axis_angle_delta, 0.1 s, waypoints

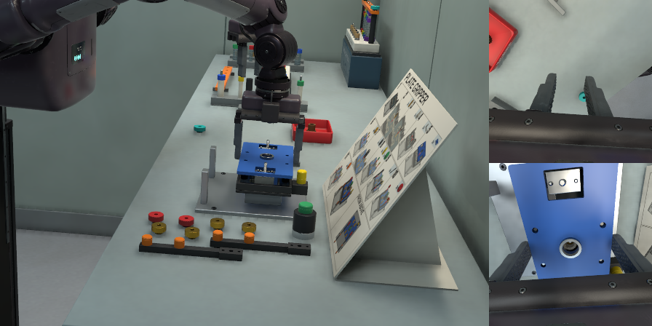R 528 -46 89, -1 0 -100, 100 8 -1, 104. L 441 304 182, 0 0 -100, -74 -67 0, 36. Base. Camera 653 -1411 525, -12 94 -32, 99 14 6

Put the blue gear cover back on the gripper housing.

right position: 0.0 0.0 -1.1; rotation: 0.25 -0.97 -0.03 0.6; gripper: 9.4
left position: 0.0 0.0 0.0; rotation: 0.15 0.99 0.01 0.2
base: 0.1 0.0 0.0
